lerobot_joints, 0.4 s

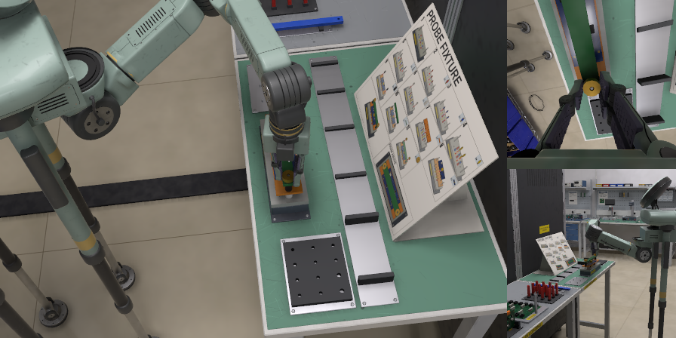R joints -13 113 79 108 64 93 -154, 535 -322 927, 0 0 -100, 83 -55 0, 23. Torso joints 572. Camera 201 -952 1918, 23 55 -81, 89 -45 -6
{"j1.pos": -12.7, "j2.pos": 113.4, "j3.pos": 78.8, "j4.pos": 107.8, "j5.pos": 64.5, "j6.pos": 92.7, "j7.pos": -154.4, "grip.pos": 19, "t1.pos": 572.4}

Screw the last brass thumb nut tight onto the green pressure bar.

{"j1.pos": -12.0, "j2.pos": 110.1, "j3.pos": 76.6, "j4.pos": 107.8, "j5.pos": 66.8, "j6.pos": 95.7, "j7.pos": -138.5, "grip.pos": 0, "t1.pos": 571.5}
